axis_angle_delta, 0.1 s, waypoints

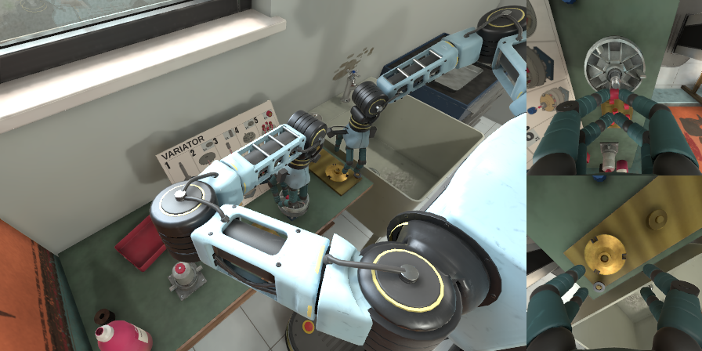R 394 -164 71, 0 0 -100, 85 -52 0, 76, tips 18 -46 131, 19 46 131, -19 46 131, -19 -46 131. L 379 103 94, -2 18 -98, -100 -6 1, 7, tips 19 12 131, 19 -12 131, -19 -7 129, -19 7 129. Base. Camera 99 391 684, 50 -38 -78, -59 -80 1

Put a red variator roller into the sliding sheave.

right position: 0.0 -0.1 -0.1; rotation: 0.36 0.37 -0.86 0.2; gripper: 7.6; thumb: 0.0 0.0 0.0; index: 0.0 0.0 0.0; middle: 0.0 0.0 0.0; ring: 0.0 0.0 0.0
left position: 0.0 0.0 -1.6; rotation: 0.14 -0.38 -0.91 0.1; gripper: 0.0; thumb: 0.0 -0.1 0.0; index: 0.0 0.2 0.0; middle: 0.0 0.2 0.0; ring: 0.0 -0.1 0.0
base: 0.0 0.0 0.0
